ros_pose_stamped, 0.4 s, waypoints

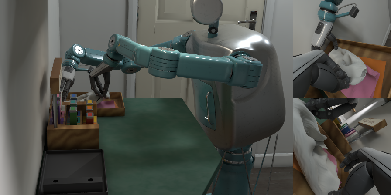R 710 -158 832, 30 25 -92, 25 91 33, 62, tips 15 9 124, 21 85 125, 4 85 125. L 562 -84 870, -12 8 -99, -82 56 15, 0, tips 12 -40 125, 21 -47 124, 5 -49 126. Base. Camera 883 1522 1416, -28 -90 -32, -96 29 4
right_pose: {position: {x: 0.7101, y: -0.1585, z: 0.8322}, orientation: {x: 0.148, y: 0.968, z: 0.150, w: 0.133}}
right_gripper: {position: 0.0617}
right_thumb: {thumb_x: 0.0151, thumb_y: 0.0085, thumb_z: 0.1239}
right_index: {index_x: 0.0215, index_y: 0.0852, index_z: 0.1255}
right_middle: {middle_x: 0.0041, middle_y: 0.0853, middle_z: 0.1251}
left_pose: {position: {x: 0.5621, y: -0.0841, z: 0.8700}, orientation: {x: 0.466, y: -0.882, z: -0.064, w: 0.036}}
left_gripper: {position: 0.0000}
left_thumb: {thumb_x: 0.0121, thumb_y: -0.0402, thumb_z: 0.1246}
left_index: {index_x: 0.0209, index_y: -0.0466, index_z: 0.1244}
left_middle: {middle_x: 0.0053, middle_y: -0.0494, middle_z: 0.1265}
base: {forward: 0.0000, left: 0.0000, turn_left: 0.000}

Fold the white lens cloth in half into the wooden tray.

right_pose: {position: {x: 0.7102, y: -0.1584, z: 0.8319}, orientation: {x: 0.148, y: 0.968, z: 0.150, w: 0.133}}
right_gripper: {position: 0.0629}
right_thumb: {thumb_x: 0.0160, thumb_y: 0.0075, thumb_z: 0.1249}
right_index: {index_x: 0.0215, index_y: 0.0854, index_z: 0.1255}
right_middle: {middle_x: 0.0042, middle_y: 0.0855, middle_z: 0.1251}
left_pose: {position: {x: 0.5591, y: -0.0829, z: 0.8689}, orientation: {x: 0.464, y: -0.883, z: -0.065, w: 0.036}}
left_gripper: {position: 0.0001}
left_thumb: {thumb_x: 0.0185, thumb_y: -0.0689, thumb_z: 0.1117}
left_index: {index_x: 0.0187, index_y: -0.0311, index_z: 0.1169}
left_middle: {middle_x: 0.0050, middle_y: -0.0375, middle_z: 0.1199}
